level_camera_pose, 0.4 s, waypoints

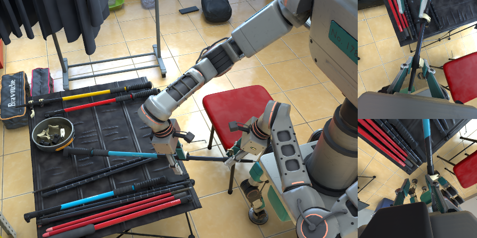R 6 982 718, 28 96 2, 21 -8 97, 51. L 180 967 729, -38 91 13, 22 -4 97, 30. Camera 1166, 0 73 69, 100 0 0
R501745430528596502521492597051 L545742432462591513522496597030

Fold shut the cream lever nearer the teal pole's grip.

R500745431528596500522494597050 L545741432462592512522496597000
